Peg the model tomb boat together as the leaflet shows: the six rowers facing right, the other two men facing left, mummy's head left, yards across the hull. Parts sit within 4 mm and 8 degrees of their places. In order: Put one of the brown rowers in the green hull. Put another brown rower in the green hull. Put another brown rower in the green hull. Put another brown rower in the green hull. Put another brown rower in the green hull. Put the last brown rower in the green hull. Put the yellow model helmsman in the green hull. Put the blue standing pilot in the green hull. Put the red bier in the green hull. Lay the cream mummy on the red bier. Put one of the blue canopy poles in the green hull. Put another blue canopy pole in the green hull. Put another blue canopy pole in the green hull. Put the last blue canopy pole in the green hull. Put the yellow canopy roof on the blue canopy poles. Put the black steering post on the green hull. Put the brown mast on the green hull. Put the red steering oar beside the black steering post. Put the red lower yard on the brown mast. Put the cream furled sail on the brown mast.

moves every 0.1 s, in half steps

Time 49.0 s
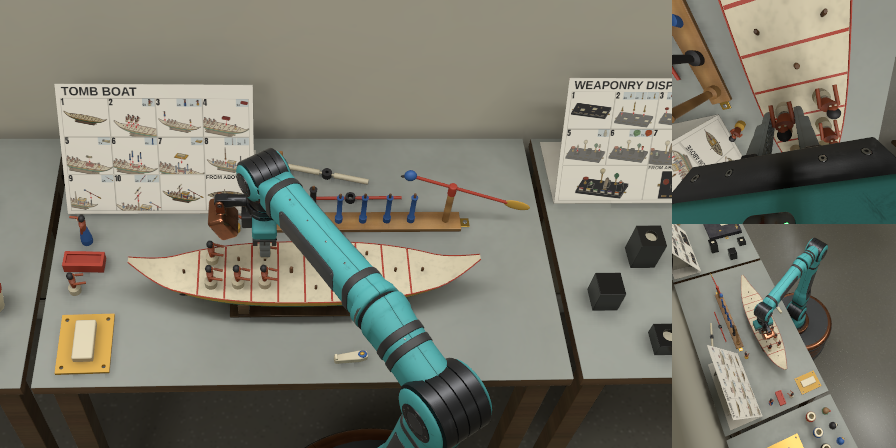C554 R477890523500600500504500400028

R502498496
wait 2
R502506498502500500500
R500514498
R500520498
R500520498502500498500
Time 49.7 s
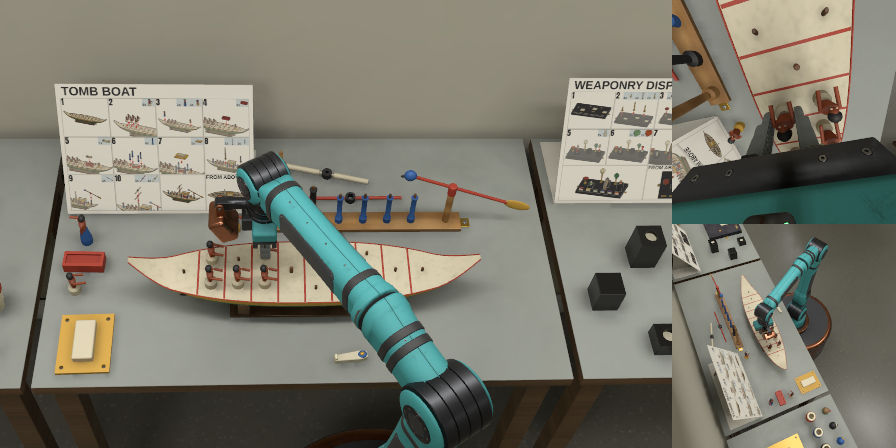C554 R477892523500600501504501400028

R502520498
R502520498
R502516498
R502510498500500500514
hold
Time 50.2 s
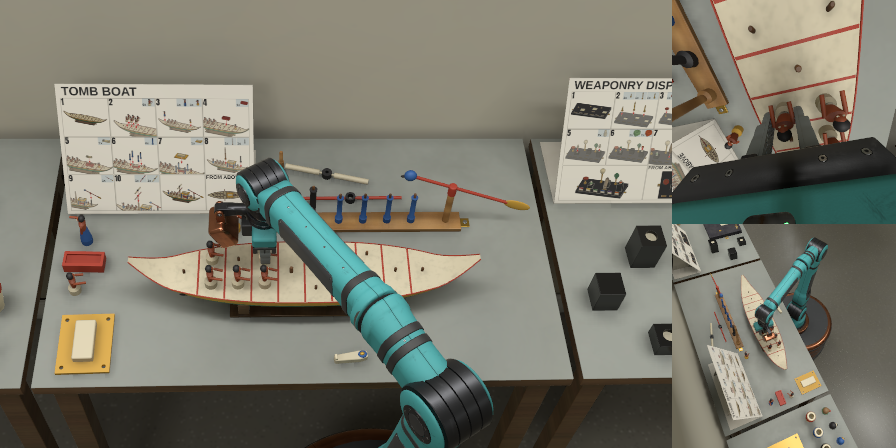C554 R477896523501600501504501400033

hold
hold
R500496498
R500482498
R500464498
R502430498
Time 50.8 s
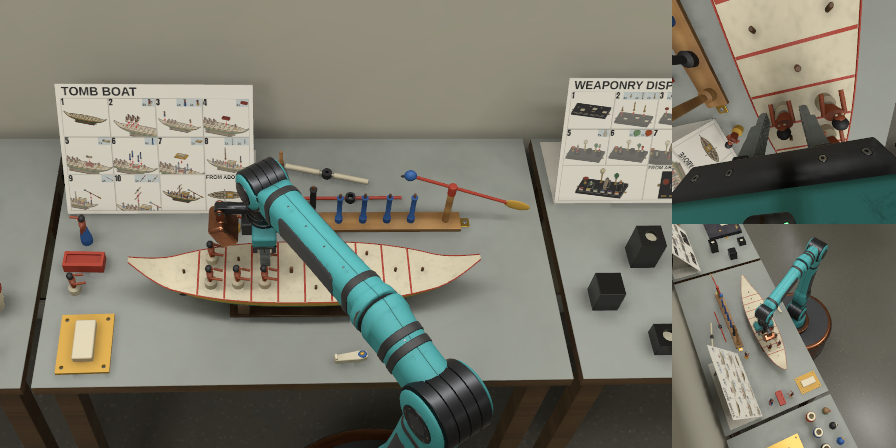C554 R477895523501600501504501400042

R502402498
R502386498
R500388498
R500406498
R500430498
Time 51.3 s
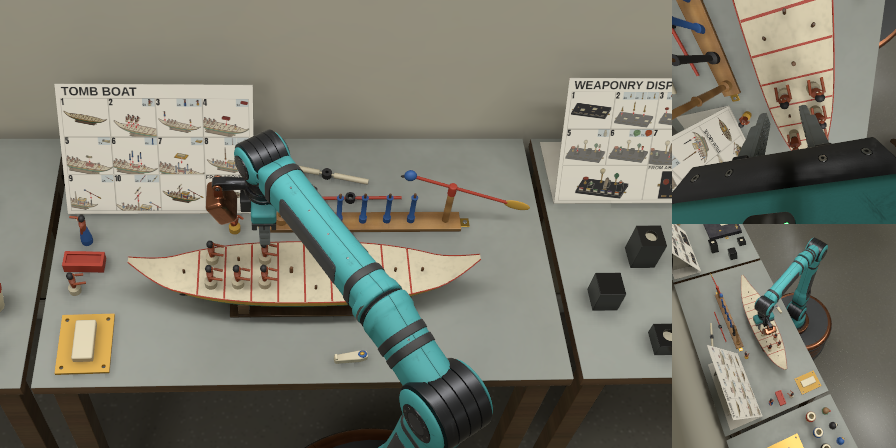C554 R477875523500600501504501400042

R500456498
hold
hold
R502496498
hold
hold
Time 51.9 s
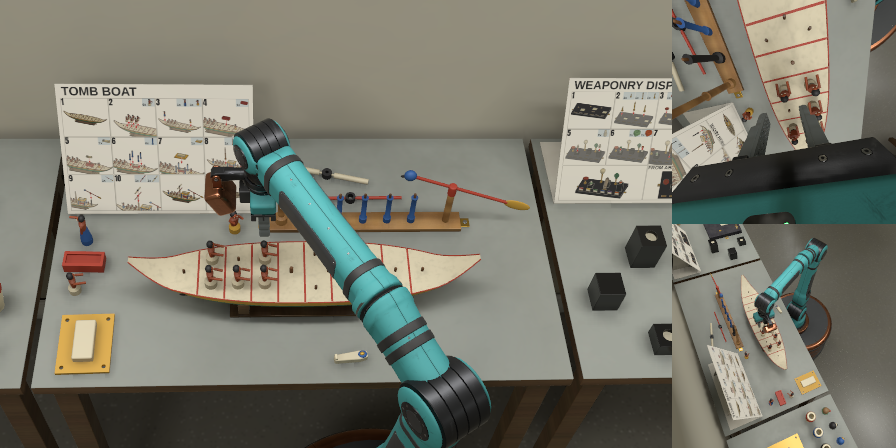C554 R477869523501600501504501400042

R492490496
R478484493
R451482486
R427488479500500502528
R419494477
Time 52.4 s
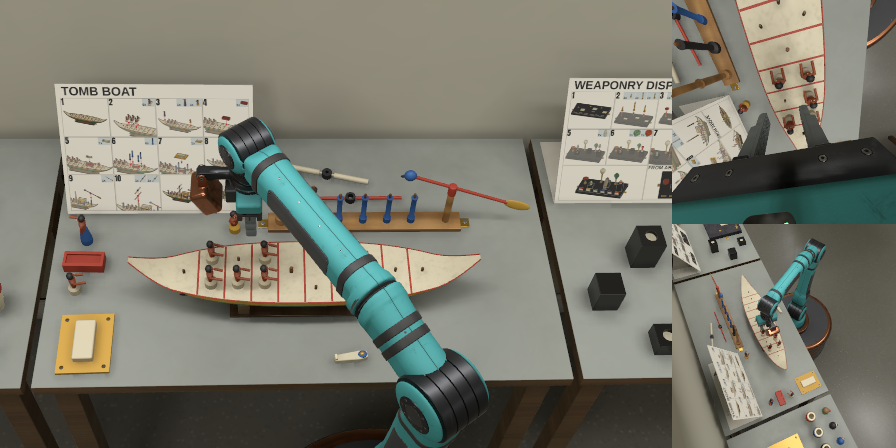C554 R469867521500600501504501400052

R427498479
R443500484
R455502486
R445502482
R427506479
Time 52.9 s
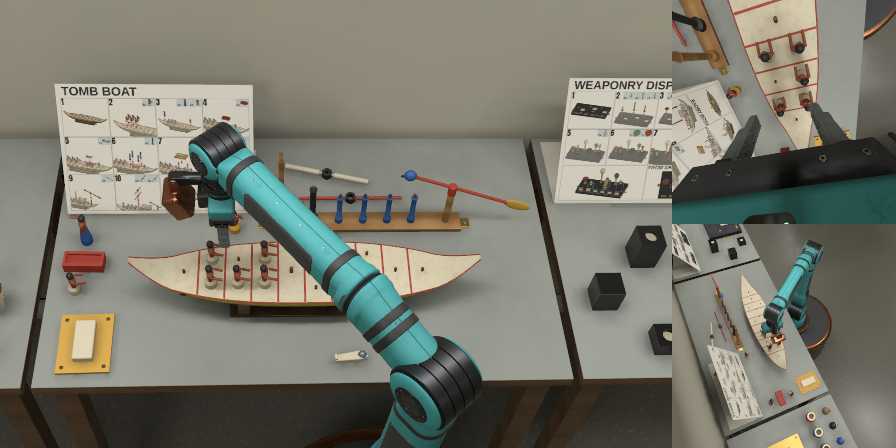C554 R457868518500600501504501400070

R399508472
R379512467
R367510463
R363512462
R361512462
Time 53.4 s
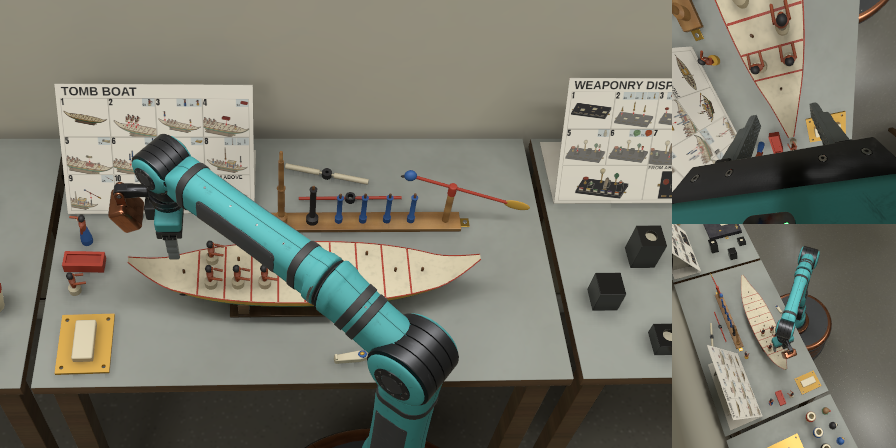C554 R431870512500600501504501400070

R361512462498500502500
R362512460
R364512460
R364512460
R365510462
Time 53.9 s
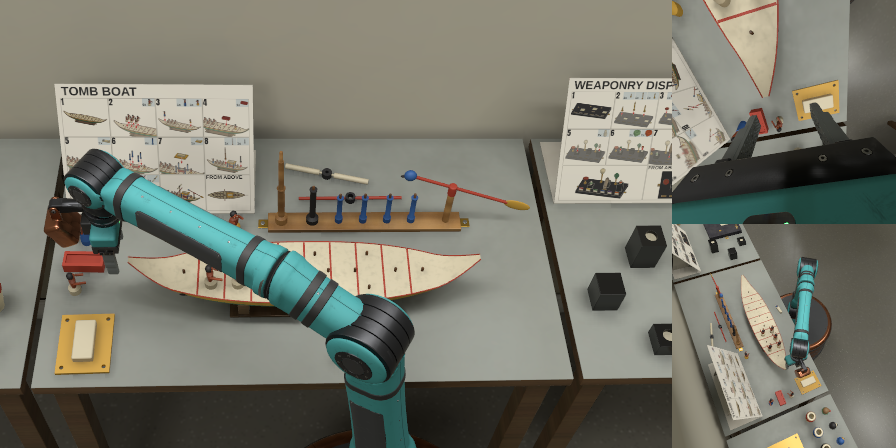C554 R403873504500600501504501400070

R375512465
R391514469
R417516477
R441516484
R466512491
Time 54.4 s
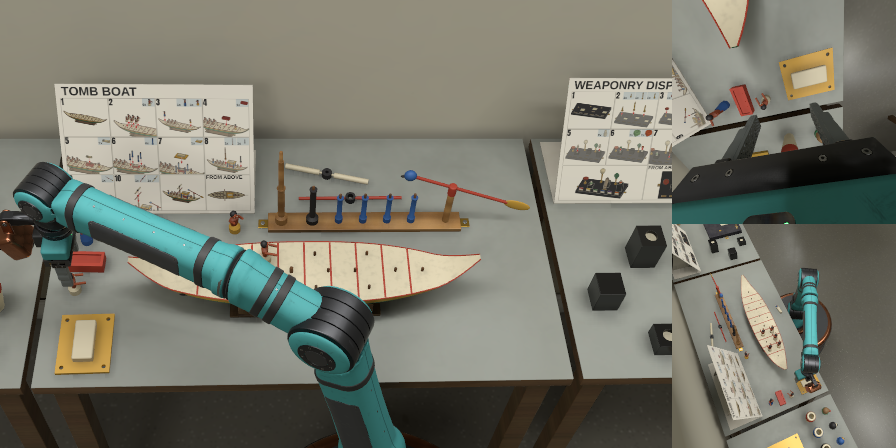C554 R384877499500600500504500400070

R486508493
hold
hold
R502498498
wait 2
R502492502500498502500
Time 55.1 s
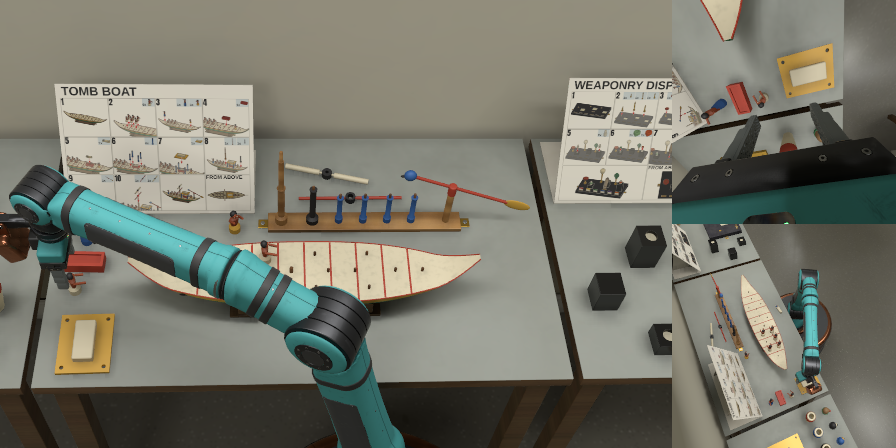C554 R382878499500600500504500400070

R500490508500494504482
R497500518498490508500
R497516526497486510500
R496526528499486510500
R498530528499486510500
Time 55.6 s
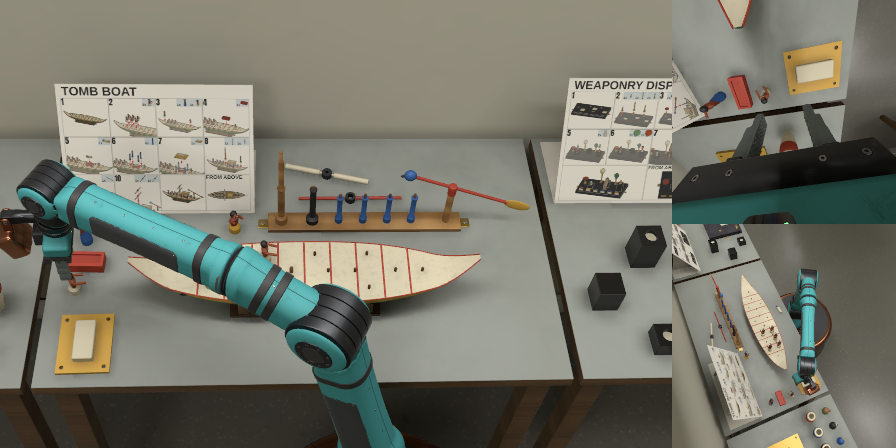C554 R381880503495600499512500401052

R495542532499480512500
R493554539498476516500
R493558543498474516500
R495550538497478516500
R497542530497482514500
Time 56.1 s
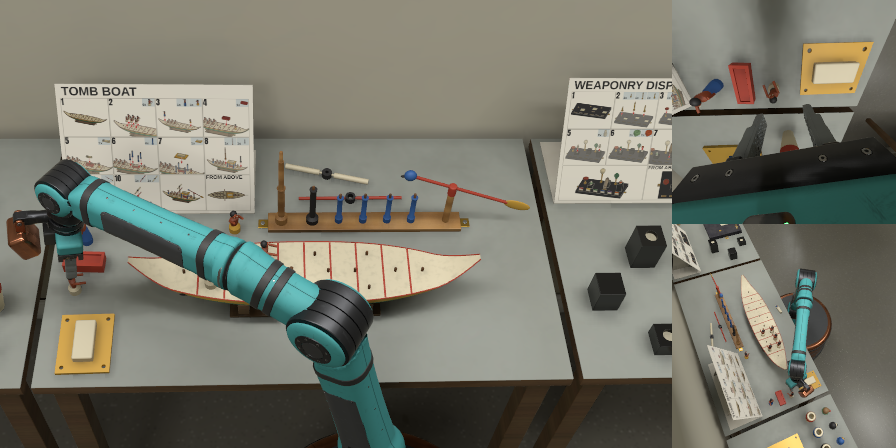C554 R380891511485599495527499404052

R497536526497484512500
R497542524497482512500
R496546524496482511500
R498542516497484509500
R499532508497490507500
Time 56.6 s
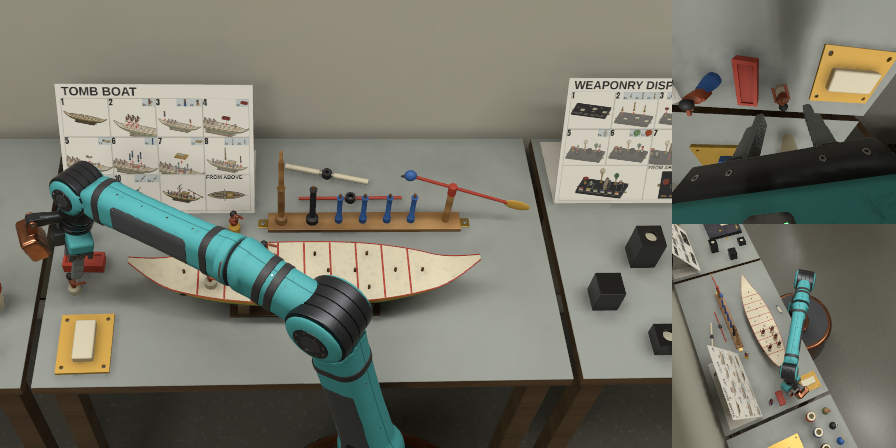C554 R379900515479597491539499408052

R499518502
R502508501
R503504499
hold
hold
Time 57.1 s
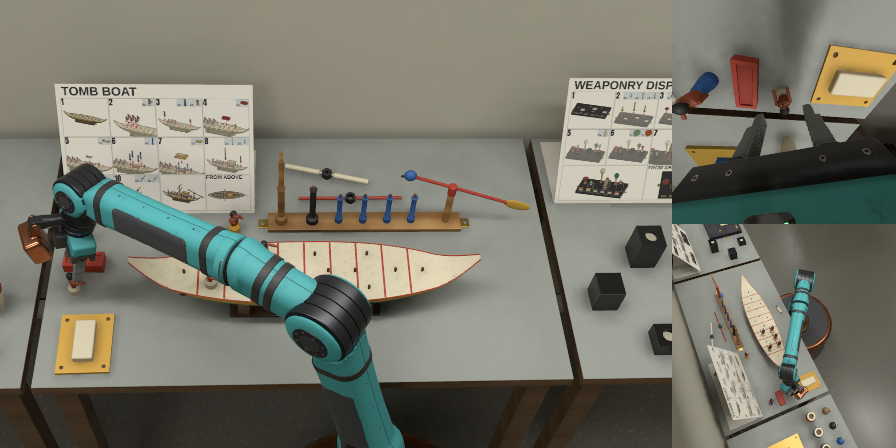C554 R378902516478597490540499408052

hold
hold
hold
R503496499
R503494499
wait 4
R501512498
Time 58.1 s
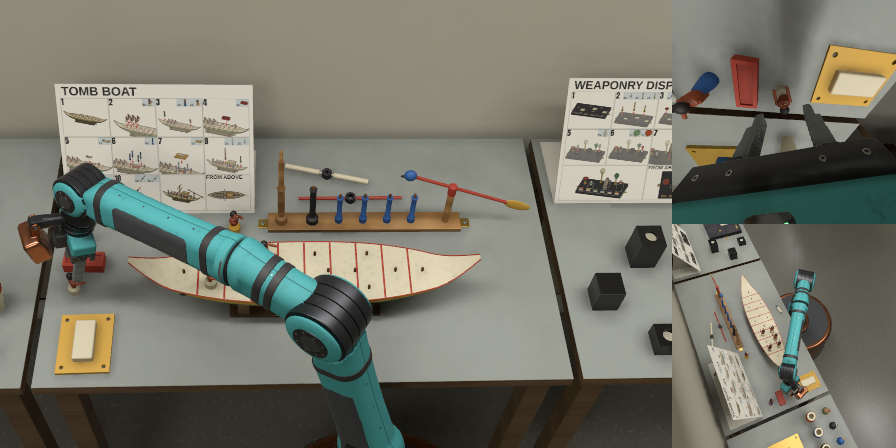C554 R379902516478597490540499408052

R497530497503500499500
R490556493
R484570491
R486570492
R490556493
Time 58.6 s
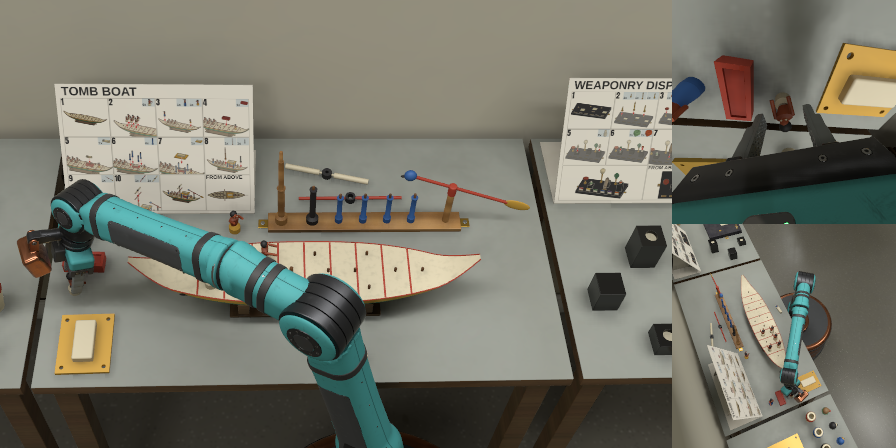C554 R376914515478597491540500408052

R494534493
R498518495
hold
hold
hold
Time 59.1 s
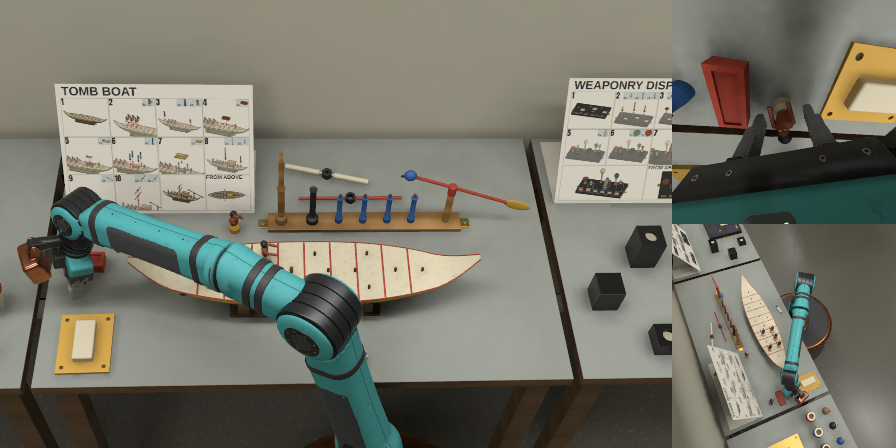C554 R375917514478597491540500408052

R503496499500500500460
R503496499500500500460
R503496499500500500460
R503498499500500500490
R501494498500500500490
R501486498500500500490
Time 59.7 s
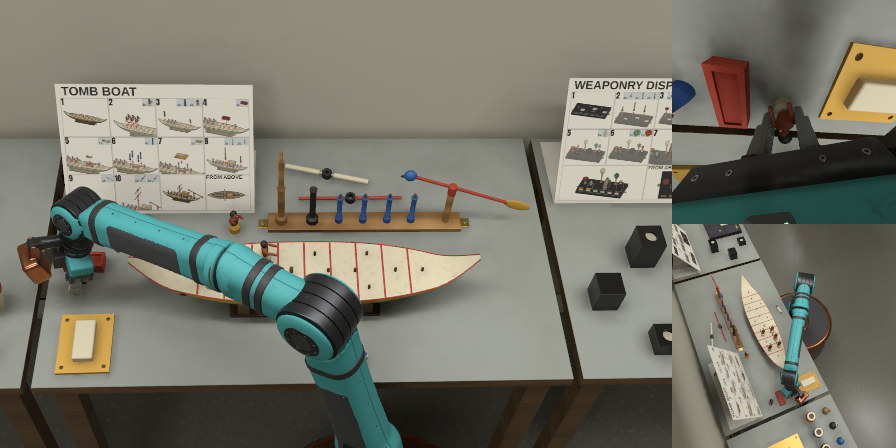C554 R375917514478597491540500408028

R506474501
R513464506500502500500
R531448513500504500500
R554434525500508500500
R576420536500510500500
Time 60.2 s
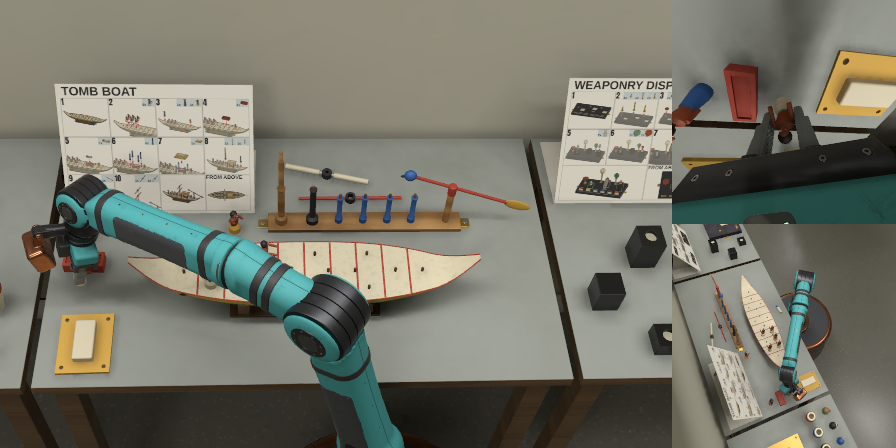C554 R380908517478597491537500407028

R594412545500512500500
R601412548500512500500
R608412549500512500500
R611414545500512500500
R615416540500512500500
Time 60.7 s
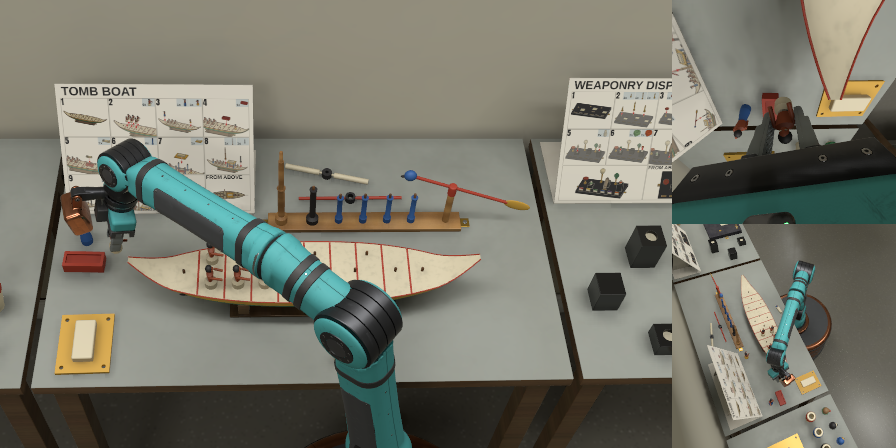C554 R401891527477597492529500404028

R619420533501514498500
R624424526501514498500
R626430516502514499500
R630436506502512499500
R635444492500512500500
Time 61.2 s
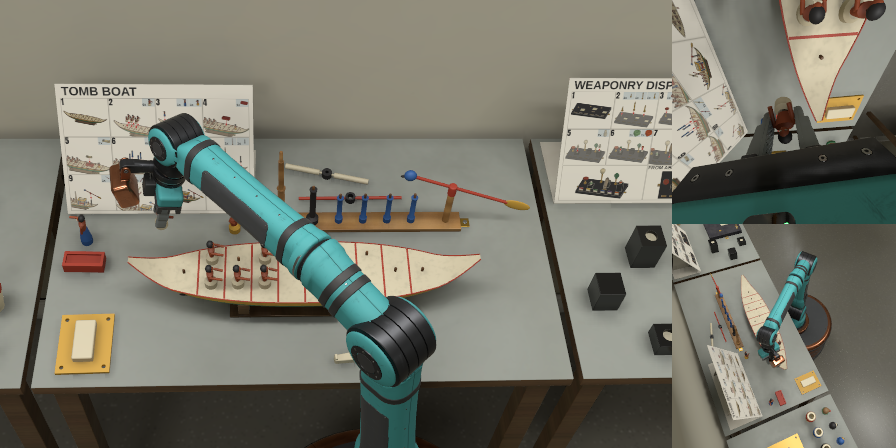C554 R426877531476597495520500402028

R637452480500512500500
R638464470500514500500
R639476464500514498500
R630500462500514498500
R614532465500512498500
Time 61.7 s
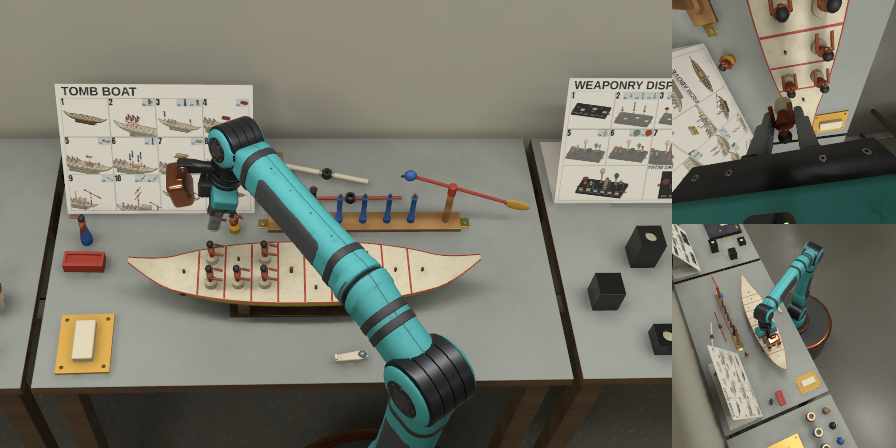C554 R453872526476597497511500401028

R586564474500510498500
R554586483500510498500
R529586490500508498500
R512572495500506500500
R506548496500504500500
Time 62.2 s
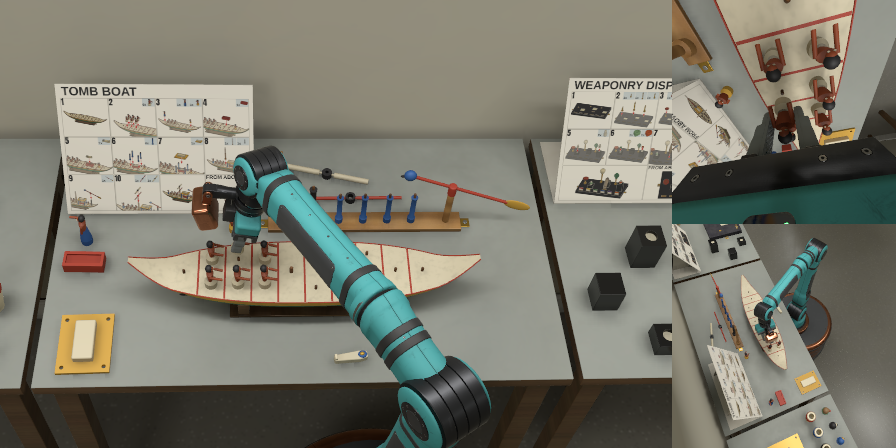C554 R462888523476597499505500400028

R502528498
hold
hold
hold
hold
R502506498504502500500
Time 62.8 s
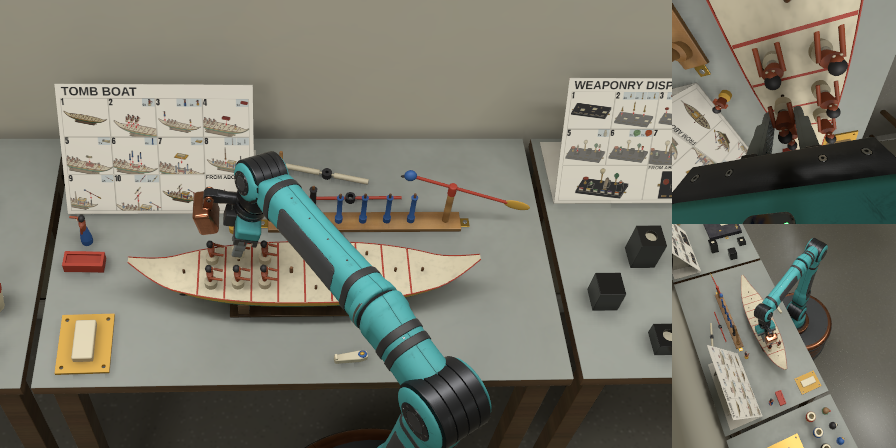C554 R462890523476597499504500400028

R502514498
R502520496506502500500
R500520498
R500520498
R500518498
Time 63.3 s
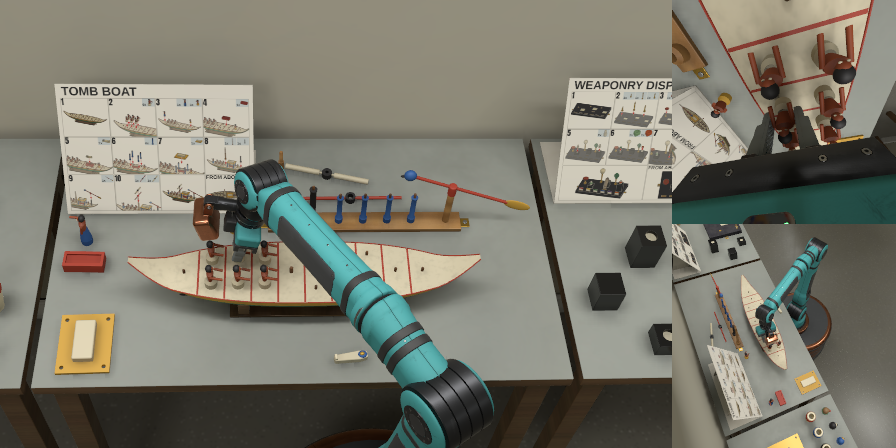C554 R462895523476597502503502400028

R502514498
R502510498500500500514
R502504498
hold
hold
R500496498
